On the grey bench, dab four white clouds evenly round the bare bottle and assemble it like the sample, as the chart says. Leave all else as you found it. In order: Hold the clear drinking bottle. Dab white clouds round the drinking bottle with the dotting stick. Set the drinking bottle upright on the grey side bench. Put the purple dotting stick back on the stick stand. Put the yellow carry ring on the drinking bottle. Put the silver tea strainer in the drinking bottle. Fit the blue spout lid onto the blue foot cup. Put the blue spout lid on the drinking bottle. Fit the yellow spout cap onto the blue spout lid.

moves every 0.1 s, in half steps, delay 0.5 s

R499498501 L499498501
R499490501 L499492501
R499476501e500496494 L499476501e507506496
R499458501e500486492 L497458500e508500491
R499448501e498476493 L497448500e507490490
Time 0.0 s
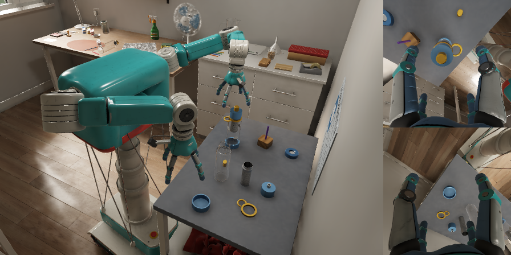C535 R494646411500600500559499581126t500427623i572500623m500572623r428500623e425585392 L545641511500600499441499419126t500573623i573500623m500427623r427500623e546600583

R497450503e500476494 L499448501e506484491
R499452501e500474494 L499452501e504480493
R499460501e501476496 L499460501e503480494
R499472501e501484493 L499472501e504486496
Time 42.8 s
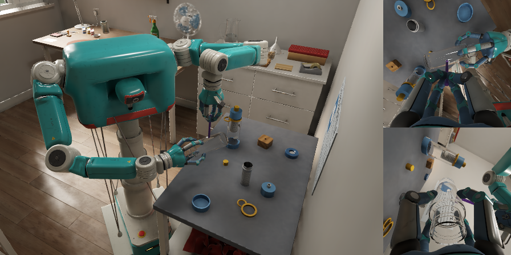C535 R508662451585500553520407469050t500468622i532500622m500532622r468500622e391659432 L517633459500600500452500412001t500506622i507500622m500492622r493500622e562592515

Ri458497474m503460476r539497478 L524464504i470498474r531498473
R499498501496500496500i458497473m503460476r539497478 L548478505i470498474r531498473
R500496503491500494500i458497473m503460476r539497478 L571498505i470498474r531498473
R500496503491500494500i458497474m503460476r539497478 L588518507i470498474r531498473
R499496501491500494500i458497474m503460476r539497478 L598528508i470498474r531498473
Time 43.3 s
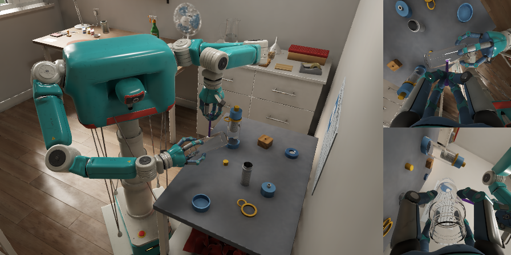C535 R508661451585500553520407469050t500468622i532500622m500532622r468500622e391659432 L518630459500600500452500412001t500506622i507500622m500492622r493500622e562590516

R499498501491500494500i458497474m503460476r539497478 L601532508i470498474r531498473
R499496501490500493500i458497473m503460476r539497478 L601532506i470498474r531498473
R499496501490500493500i458497473m503460476r539497478 L601532506i470498474r531498473
R499496501491500494500i458497474m503460476r539497478 L601534508i470498474r531498473
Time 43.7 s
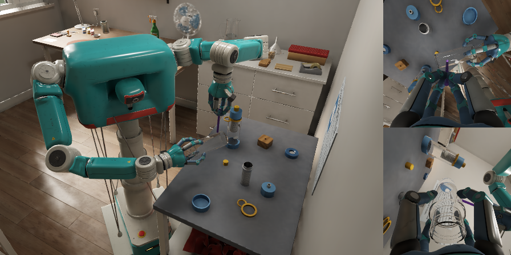C535 R508661451585500553517405472050t500468622i532500622m500532622r468500622e391659432 L530628460500600500452500412001t500506622i507500622m500492622r493500622e565590523

R500496503493500493500i458497474m503460476r539497478 L599534513i470498474r531498473
R500496503493500493500i458497474m503460476r539497478 L595536517i470498474r531498473
R499496501490500493500i458497474m503460476r539497478 L594538524i470498474r531498473
R499498501490500493500i458497474m503460476r539497478 L591540533i470498474r531498473
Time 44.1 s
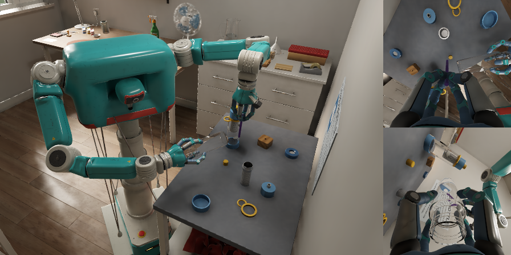C535 R507661451585500553513403480050t500468622i532500622m500532622r468500622e391659433 L554636461499600500452500412001t500506622i507500622m500492622r493500622e568594532

R499498501491500494500i458497474m503460476r539497478 L588540541i470498474r531498473
R499496501491500494500i458497474m503460476r539497478e502506507 L583542547i470498474r531498473
R499496501491500494500i458497474m503460476r539497478 L580544553i470498474r531498473
R499498501491500494500i458497474m503460476r539497478 L579544554i470498474r531498473
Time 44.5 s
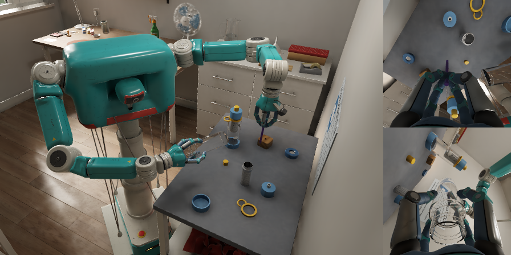C535 R508661451585500553508401486050t500468622i532500622m500532622r468500622e391660434 L575645465500600500452500412001t500506622i507500622m500492622r493500622e569597537

R499496501491500494500i458497474m503460476r539497478 L579546554i470498474r531498473
R499496501491500494500i458497474m503460476r539497478 L574548553i470498474r531498473
R500496503490500493500i458497474m503460476r539497478 L563548544i470498474r531498473
R500496503490500493500i458497474m503460476r539497478 L547548535i470498474r531498473
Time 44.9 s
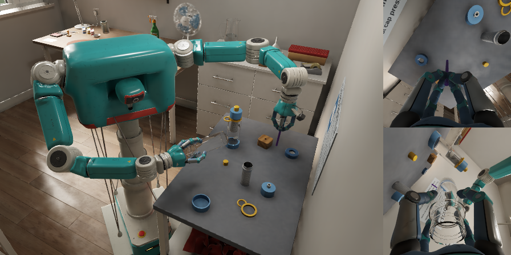C535 R508661451585500553505400492050t500468622i532500622m500532622r468500622e391661435 L592653473500600500452500412001t500506622i507500622m500492622r493500622e570601543

R499496501493500493500i458497474m503460476r539497478 L527548521i470498474r531498473
R499496501493500493500i458497474m503460476r539497478 L511546511i470498474r531498473
R499496501491500494500i458497474m503460476r539497478 L503534503i470498474r531498473
R499496501491500494500i458497474m503460476r539497478 L499520501i470498474r531498473
